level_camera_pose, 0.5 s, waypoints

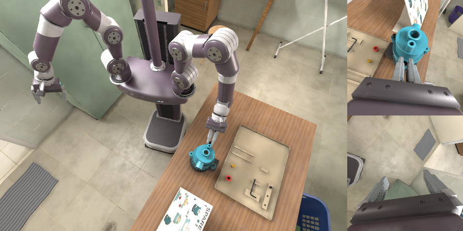R -629 650 422, -36 90 -23, -84 -42 -33, 94. L 166 784 239, -23 71 -67, -94 0 33, 12. Base. Camera 1004, -3 89 45, 100 3 0
R343663356464590477416458467094 L541696310477571433406500533012 B500500500

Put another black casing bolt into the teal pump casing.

R343663355464590477416458466094 L542699309477570433405500532000 B499500500
